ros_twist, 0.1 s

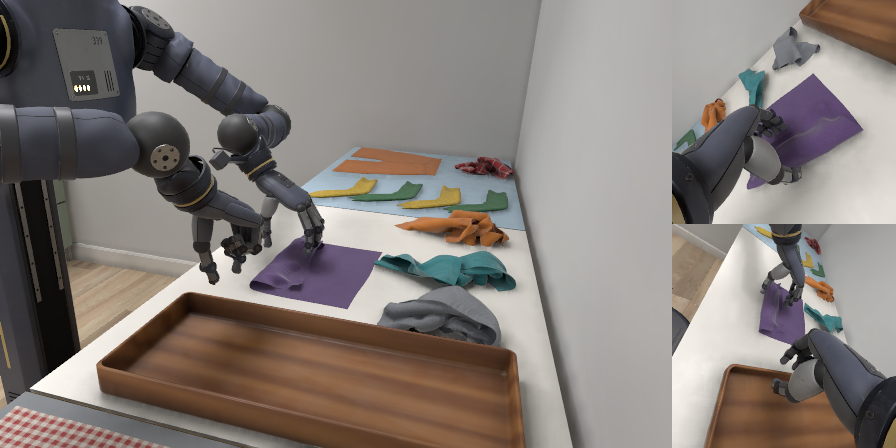R 461 -169 93, 0 0 -100, 34 94 0, 15, tips 15 26 124, 15 68 125, 6 43 75, -10 40 66, -22 39 59. L 466 58 46, 0 0 -100, -100 2 0, 66, tips 15 -6 125, 21 -87 125, 4 -87 125, -12 -88 121, -28 -90 109. Base. Camera 781 -744 401, -25 91 -34, 96 28 4

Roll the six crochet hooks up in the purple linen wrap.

right_twist: {linear: {x: 0.000, y: 0.000, z: 0.000}, angular: {x: 0.00, y: 0.00, z: 0.00}}
right_gripper: {position: 0.015}
right_thumb: {thumb_x: 0.000, thumb_y: 0.000, thumb_z: 0.000}
right_index: {index_x: 0.000, index_y: 0.000, index_z: 0.000}
right_middle: {middle_x: 0.000, middle_y: 0.000, middle_z: 0.000}
right_ring: {ring_x: 0.000, ring_y: 0.000, ring_z: 0.000}
right_little: {little_x: 0.000, little_y: 0.000, little_z: 0.000}
left_twist: {linear: {x: 0.000, y: 0.000, z: -0.027}, angular: {x: -0.01, y: -0.04, z: 0.01}}
left_gripper: {position: 0.066}
left_thumb: {thumb_x: 0.000, thumb_y: 0.000, thumb_z: 0.000}
left_index: {index_x: 0.000, index_y: 0.000, index_z: 0.000}
left_middle: {middle_x: 0.000, middle_y: 0.000, middle_z: 0.000}
left_ring: {ring_x: 0.000, ring_y: 0.000, ring_z: 0.000}
left_little: {little_x: 0.000, little_y: 0.000, little_z: 0.000}
cmd_vel: {linear: {x: 0.000, y: 0.000}, angular: {z: 0.00}}
